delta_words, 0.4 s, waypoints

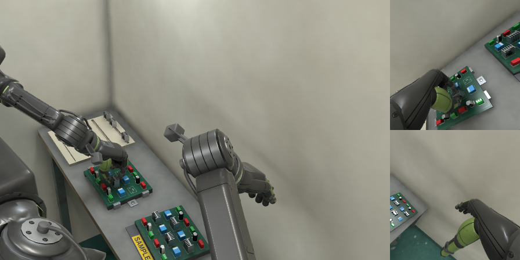R 111 631 616, 0 100 0, 74 0 68, 96, tips 15 -12 123, 21 106 124, 4 106 125, -13 107 122, -28 104 102. L -176 893 970, 0 100 -1, -81 -1 -58, 3, tips 15 -34 123, 16 -60 125, 7 -45 63, -10 -43 56, -22 -42 51. Base. Camera 940, 3 59 81, 100 -6 0

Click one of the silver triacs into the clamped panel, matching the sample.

L down 2 away 1 close 3t502486496i503514495m500500500r500500500l501501501 B500500500
